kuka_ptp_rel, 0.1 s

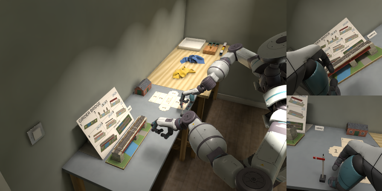R joints 93 75 -95 139 24 -61 113, 561 -231 919, 16 37 -91, 92 -39 1, 10, tips 22 36 153, 24 80 155, 9 54 93. L joints 100 69 -88 131 26 -60 69, 678 231 1023, 35 1 -94, -92 18 -34, 8, tips 24 -38 133, 26 -78 135, 9 -55 92. Torso joints 475. Camera 504 1187 1939, 22 -81 -55, -97 -25 -2

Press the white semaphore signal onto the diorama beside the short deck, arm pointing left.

R: PTP_REL {A1 -0.81, A2 -1.27, A3 -0.03, A4 -0.50, A5 -1.07, A6 -0.55, A7 0.81}
R: GRIP(10.0)
L: PTP_REL {A1 0.02, A2 0.01, A3 0.01, A4 0.11, A5 -0.03, A6 -0.10, A7 0.03}
L: GRIP(8.6)
